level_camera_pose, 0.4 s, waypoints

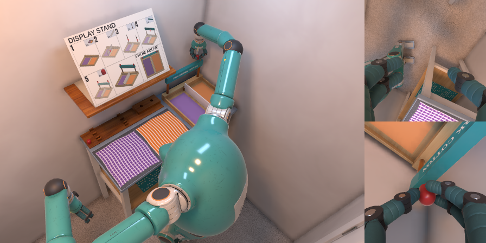R 185 1029 1368, 8 97 24, -99 5 12, 11, tips 0 -15 145, 12 9 144, -12 18 147. L -324 1123 397, 15 99 -1, -89 14 43, 60, tips 0 39 146, 12 -38 146, -12 -38 146. Base. Camera 1270, 7 77 63, 100 -8 0
R546757592508597524401505512011t500500500i500500500m500500500 L419781349515599499411514543060t500500500i500500500m500500500 B500500500

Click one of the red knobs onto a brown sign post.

R551759599512596525403506525000t500510496i500499500m500484494 L419781349515599499411514543061
